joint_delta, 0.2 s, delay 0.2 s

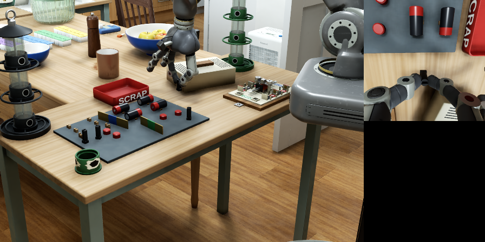R joints 11 29 -5 115 -12 33 5, 561 -147 841, 11 -10 -99, 90 -41 14, 7, tips 0 -16 175, 30 108 170, 0 14 177, -30 109 168. Torso joints 702. Base. Camera -20 1280 1403, 34 -84 -42, -93 -37 1

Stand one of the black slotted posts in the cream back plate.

R460420390673437340574493t500516493i500490506m500476489r500488507 B500500500
